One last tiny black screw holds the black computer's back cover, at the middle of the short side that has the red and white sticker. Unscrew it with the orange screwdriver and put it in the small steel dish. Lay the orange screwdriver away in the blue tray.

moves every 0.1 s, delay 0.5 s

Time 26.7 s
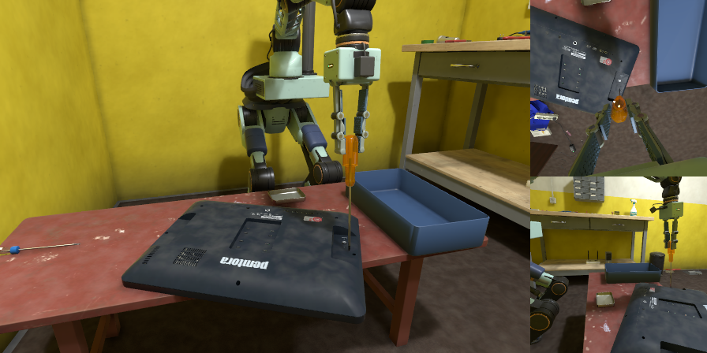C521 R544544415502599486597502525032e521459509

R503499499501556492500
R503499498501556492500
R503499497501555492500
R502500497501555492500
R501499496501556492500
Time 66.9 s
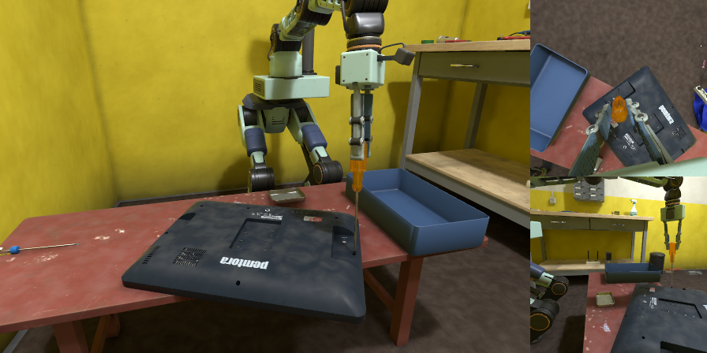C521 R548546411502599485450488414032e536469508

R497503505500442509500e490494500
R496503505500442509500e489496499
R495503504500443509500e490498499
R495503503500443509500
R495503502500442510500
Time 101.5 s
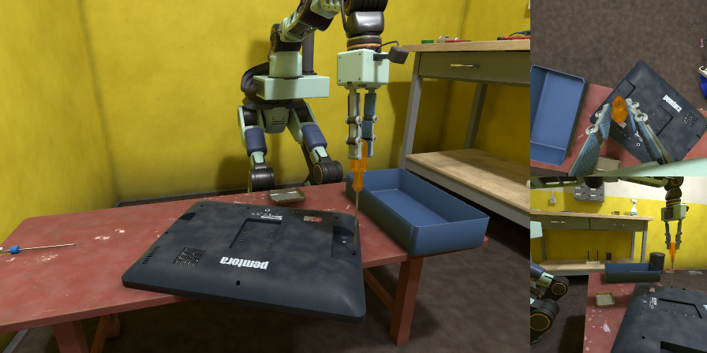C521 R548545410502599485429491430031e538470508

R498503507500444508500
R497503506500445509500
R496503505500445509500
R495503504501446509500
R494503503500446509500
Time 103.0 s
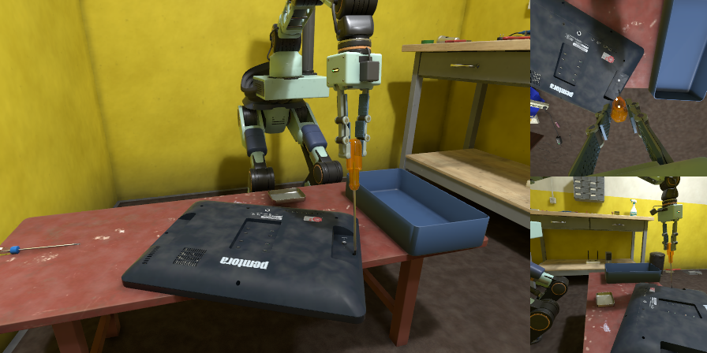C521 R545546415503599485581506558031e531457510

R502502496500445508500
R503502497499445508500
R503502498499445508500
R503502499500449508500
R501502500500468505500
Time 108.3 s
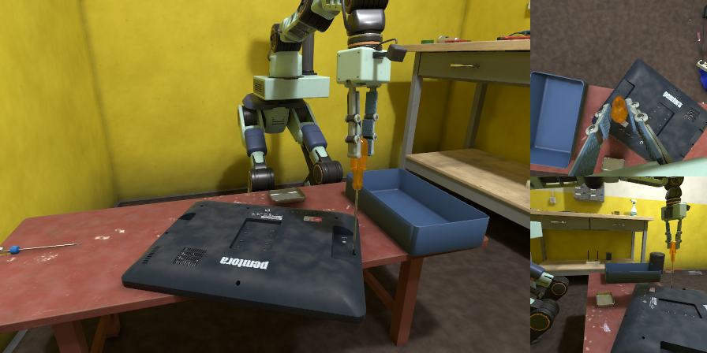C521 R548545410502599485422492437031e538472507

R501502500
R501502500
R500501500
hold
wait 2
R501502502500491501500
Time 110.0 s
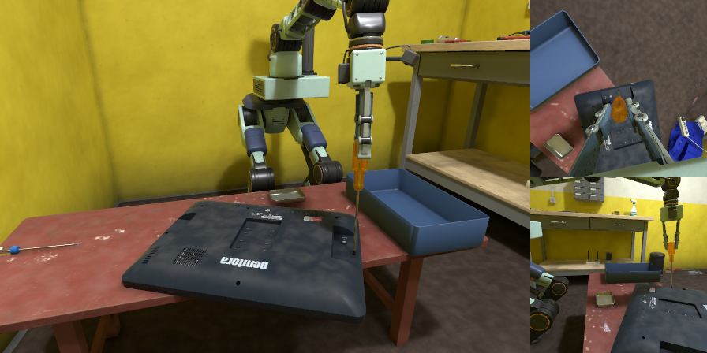C521 R550546412502599484497484401031e540465510

R494503503500446509500
R493503502500444509500
R493503501500445509500
R493503500499446509500
R493503498499446509500
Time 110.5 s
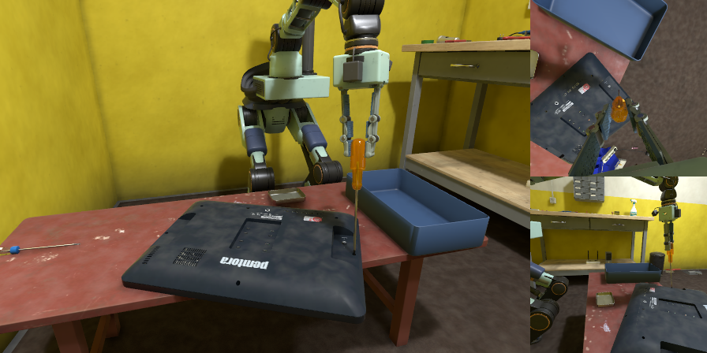C521 R548546415502599484585490449031e538458511

R494502496499446509500
R495502495499445509500
R497502495499445509500
R498502494499445509500
R500502494499446509500
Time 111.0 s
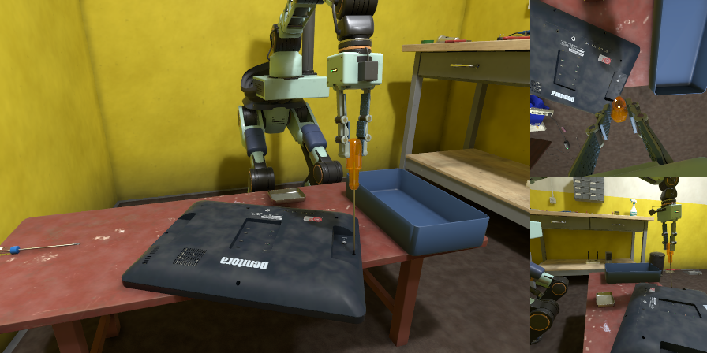C521 R545546416503599485587505549031e533456511

R501502495499445508500
R502502495499444508500
R502502496499445508500
R503503497499445508500
R503503498499448508500
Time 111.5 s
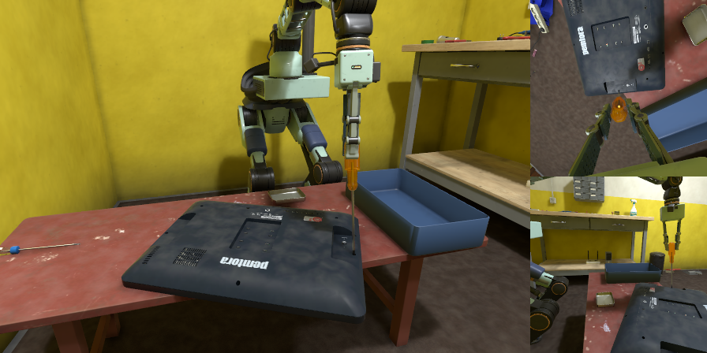C521 R544546413502599485500515599031e529461509

R502503499500468505500
hold
hold
hold
R500500500
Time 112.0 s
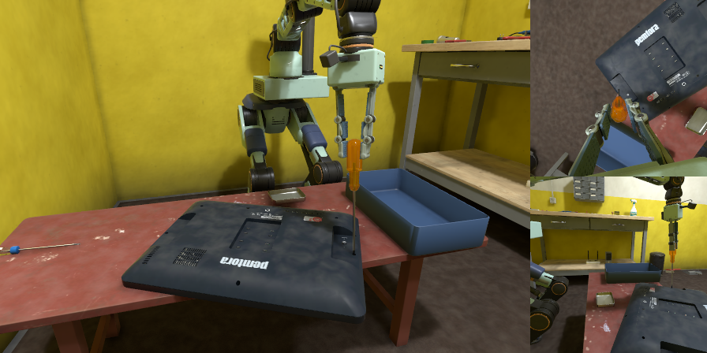C521 R545545411502599485413510549031e528466507

R499497499500504499500
R497495501501524496500
R496494502501546493500
R496497504501557492500
R496498506501558492500
R497500507501557491500
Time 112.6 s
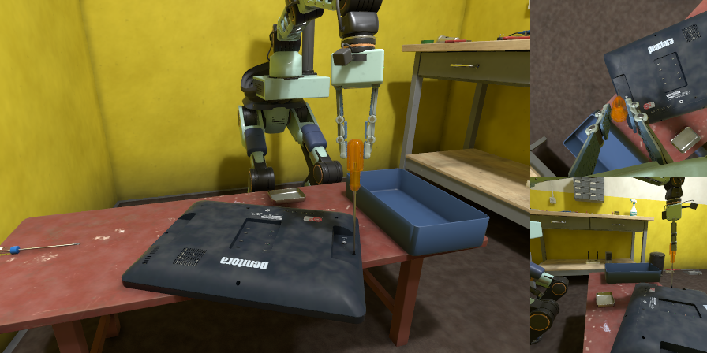C521 R546545410502599485405507531031e528468507

R498500507502557491500
R499500507502557491500
R500500507501558491500
R501500507501558491500
R503500506502558491500
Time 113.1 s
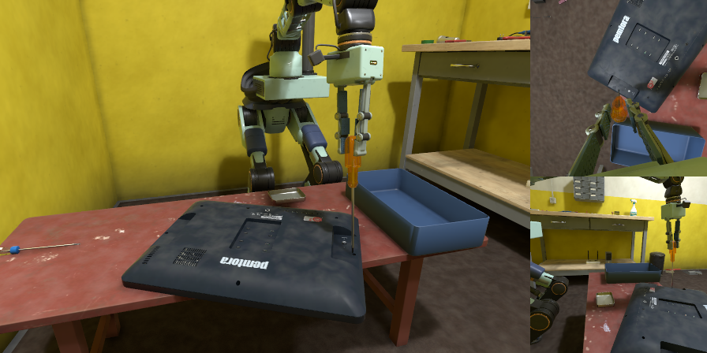C521 R544544412502599485458515590031e528462508

R503500504502558491500
R504500504501558491500
R504500502501559491500
R504499501502558491500
R504499499502557491500
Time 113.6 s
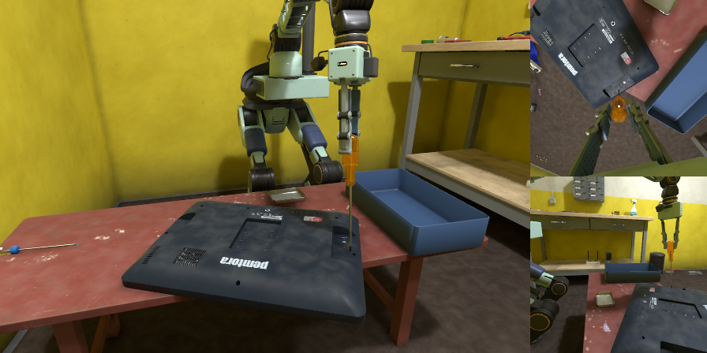C521 R544544416502599485563510577031e530454511

R505499498501557492500
R504499496501557492500
R503500496501558491500
R502499494500559491500
R501499495500557491500
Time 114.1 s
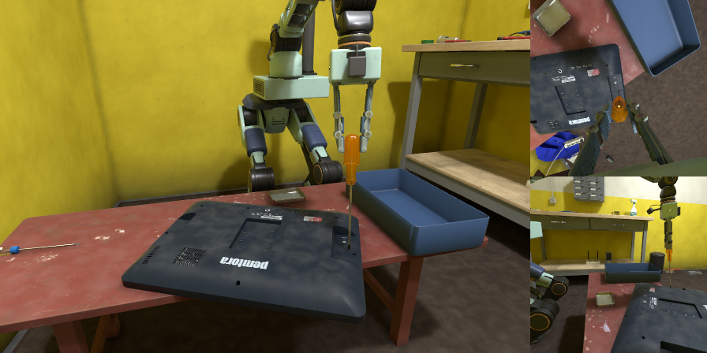C521 R545544417502599486597494477031e535453512

R500499495501557491500
R498499494501558491500
R497500495501557491500
R496499496501553492500
R498499498501533495500
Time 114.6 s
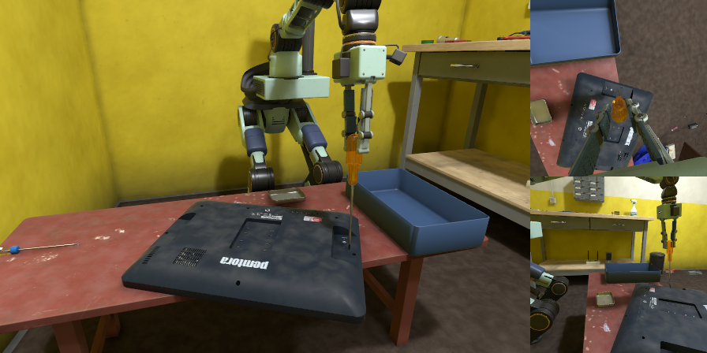C521 R547544415502599485522485403031e540458512

hold
R500499500500502500500
hold
hold
hold
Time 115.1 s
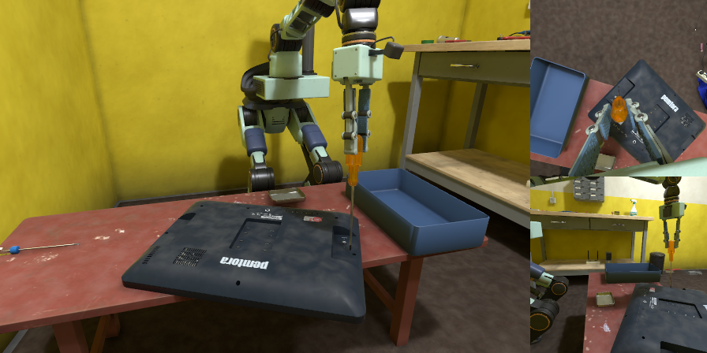C521 R546543413502599485424492435031e541463510

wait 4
R504501495500499500500
R507502491500496500500
R505504493500494501500
R501502498499494501500
hold
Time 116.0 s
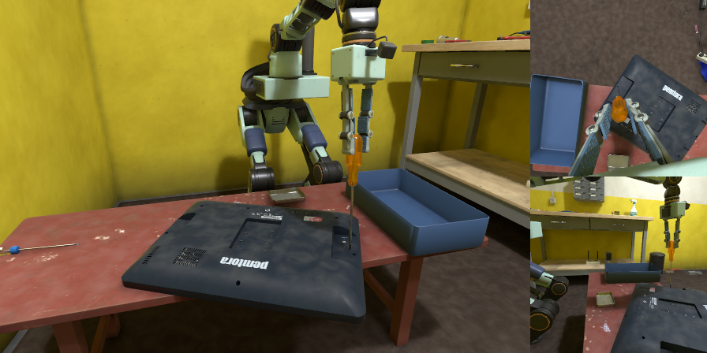C521 R546543412502599485418493444031e541463510

R501500500
hold
hold
R499500500
R499501500
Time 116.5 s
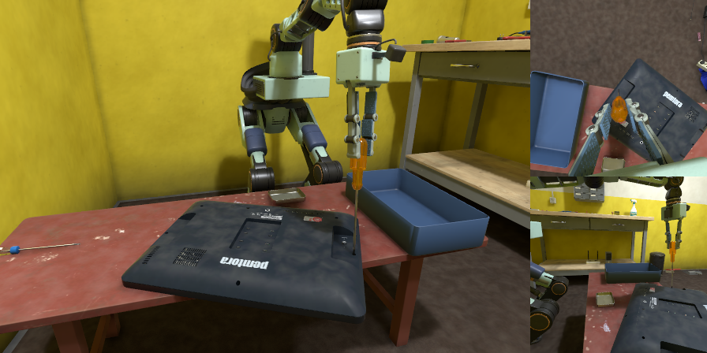C521 R548545410502599485422492437031e539471508

R499502500
R500502500
hold
hold
R500499500
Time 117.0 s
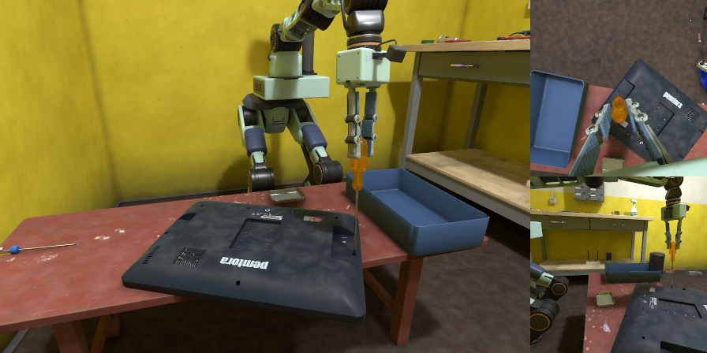C521 R548545410502599485422492437031e539471508

R501498499
hold
R500500500
R500501500
R500501500
hold
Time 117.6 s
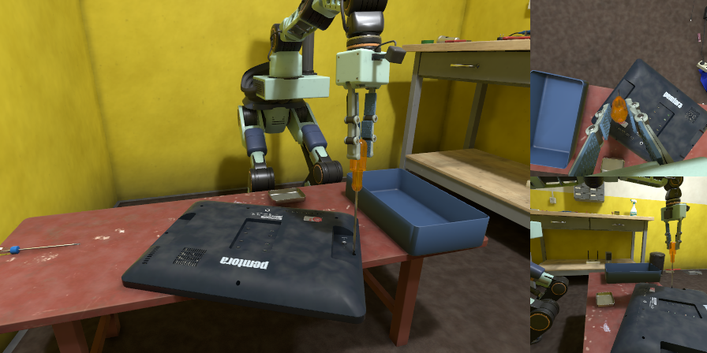C521 R548545410502599485422492437031e539470508

R500501500
hold
hold
R500502502500490501500
R501503503500478503500
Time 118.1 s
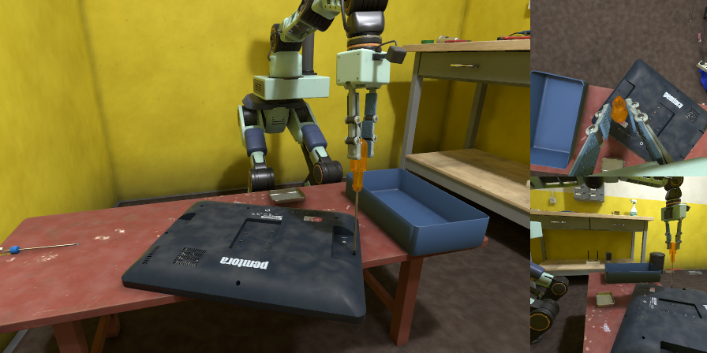C521 R548545410502599485422492437031e539471508

R502503504500464506500
R502503505500452508500
R501503506500446508500
R500503506500445508500
R500503507500445509500
R499503507500445509500
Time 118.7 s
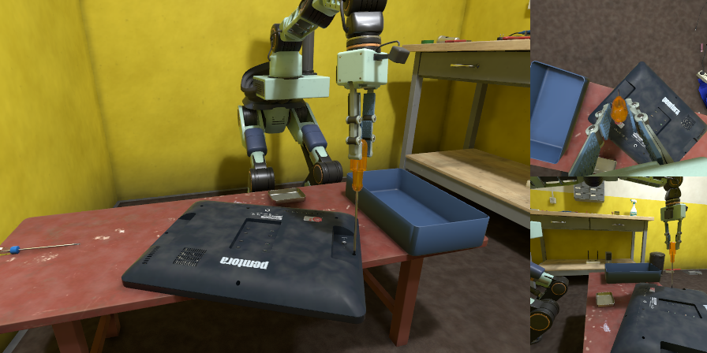C521 R548545410502599484434490426031e539469508

R497503506500444509500
R495503505501445508500
R495503504501446509500
R494503504500445510500
R493503502500445509500
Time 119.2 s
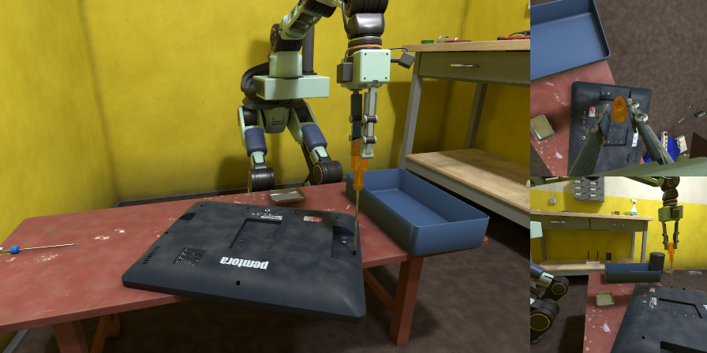C521 R549546413502599484526484405031e541462510

R493502501500445509500
R493502499499445510500
R494502498499446509500
R494501496499445509500
R495501496499445509500
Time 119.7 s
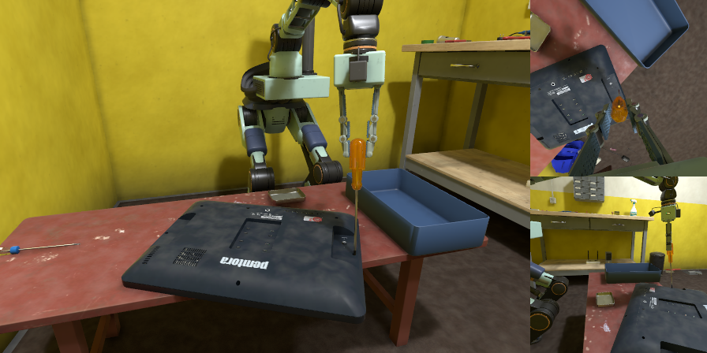C521 R548546415503599484597494477031e537456511

R497501496499445509500
R498501495499446508500
R500501495500446508500
R501501495500445509500
R501502497500445509500
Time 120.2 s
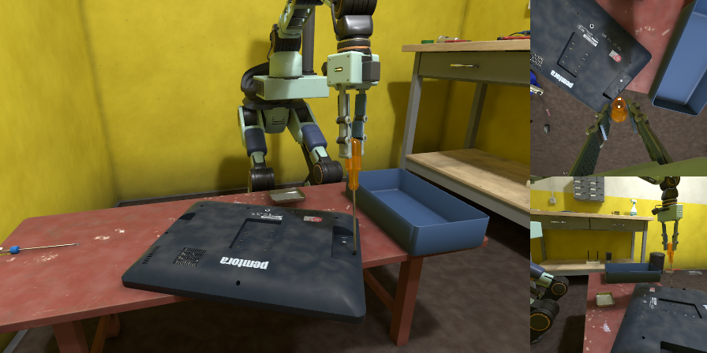C521 R545546415502599485568510573031e531457510

R501502497500446508500
R501502498500446508500
R502502499500450508500
R501502500500469505500
hold
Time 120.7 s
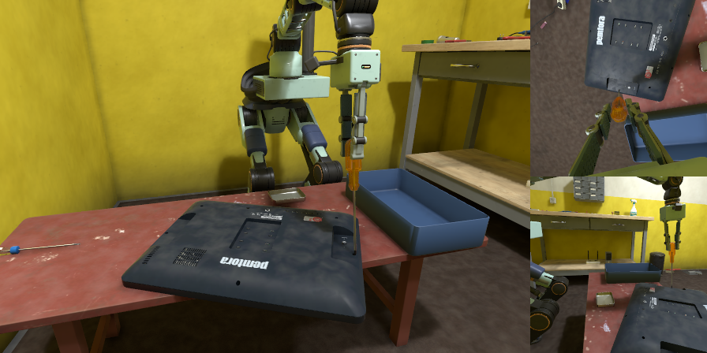C521 R544546412502599484469515594031e529462508

R499503501500499501500
hold
hold
hold
R499499499
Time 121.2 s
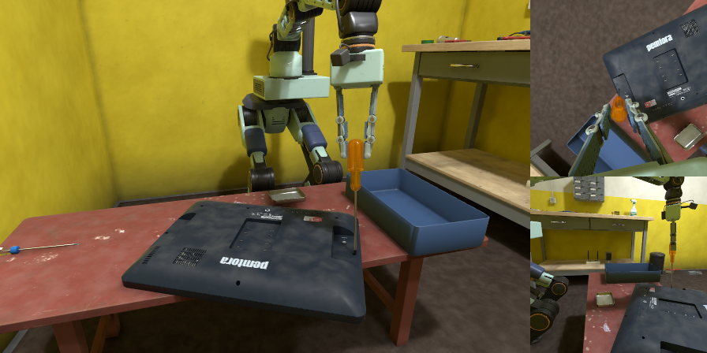C521 R546545411503599485406508533031e528467507

R500497498501505500500
R499495500501525497500
R498494502501546493500
R496496504501555491500
R495499505502557491500
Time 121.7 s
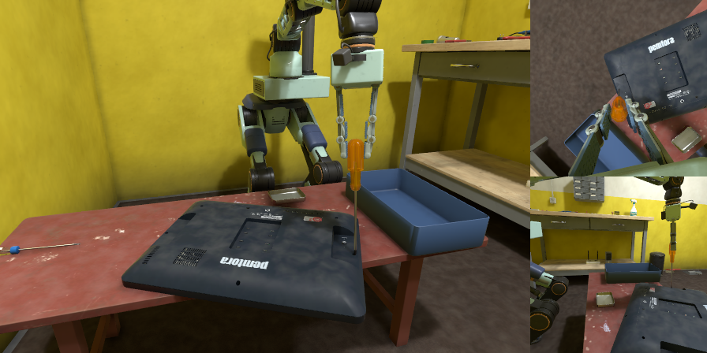C521 R546546411503599484405508532031e528466507

R496500506502558491500
R498500507501557491500
R499500507501557492500
R500500507502557491500
R502500506502558491500
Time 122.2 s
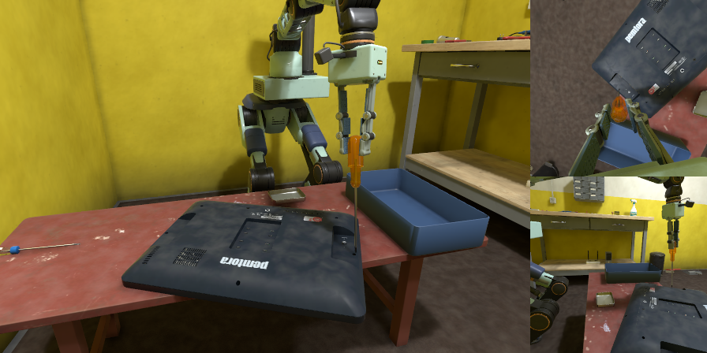C521 R545544411502599485439513578031e528464508

R502500505501558491500
R502500504501558491500
R503500503502556491500
R503499502502557491500
R504499501501558492500
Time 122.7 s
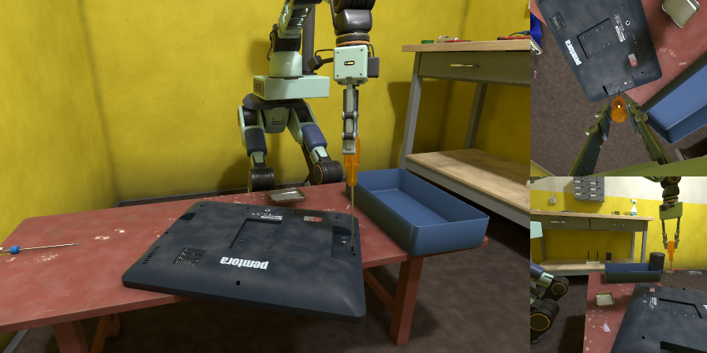C521 R544544415502599485545512589031e530456510

R503499499501558492500
R504500498501558491500
R503500497501557491500
R503499496501558491500
R501499495501558491500
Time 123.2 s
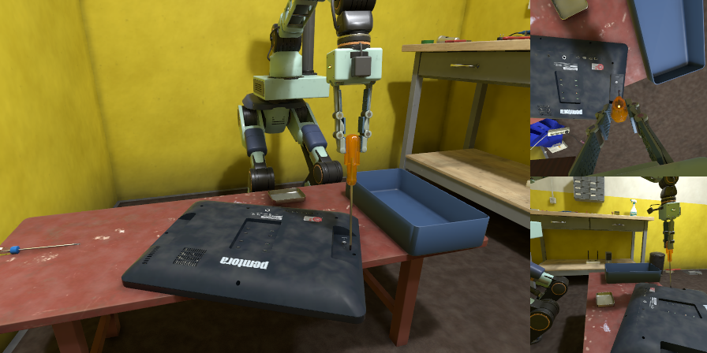C521 R545544417503599486600497500031e535454512

R501499495501558491500
R499499495501557491500
R498499496501557491500
R498500496501557491500
R498499496501554492500
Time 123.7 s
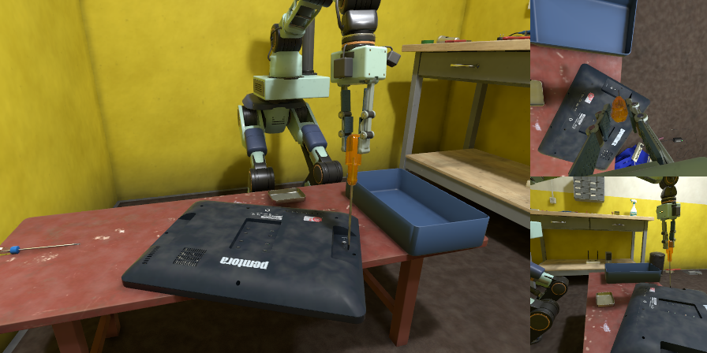C521 R547544416502599485544486411031e539457512

R498499498500533496500
R499500500500512499500
R500499500
hold
hold
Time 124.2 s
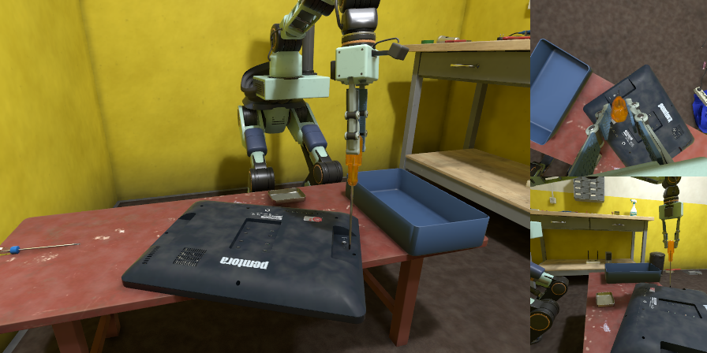C521 R546544413503599485438490422031e541462510

hold
hold
hold
hold
hold
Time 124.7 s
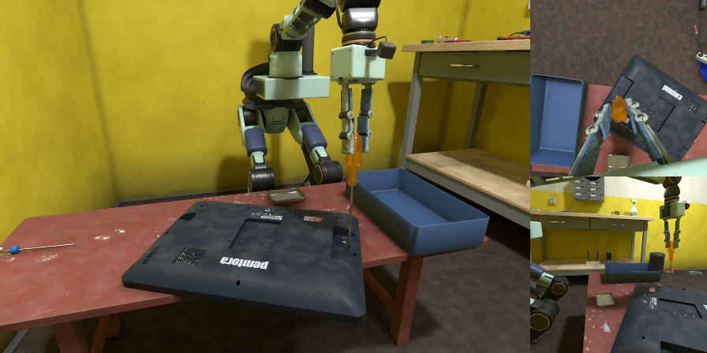C521 R546544413502599485418493444031e541463510

R504501494500499500500
R508502489500497500500
R506504493500494500500
R502503498500494500500
R501500499499496500500
hold
R501499500500500500500
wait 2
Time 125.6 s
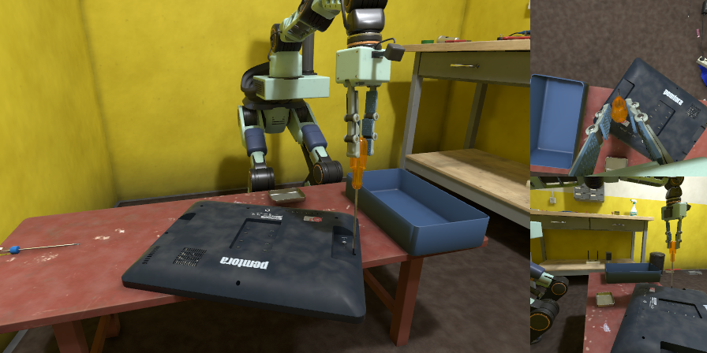C521 R548545410502599485421493440031e538472508

R499500500
R498501500
R499502500
hold
hold
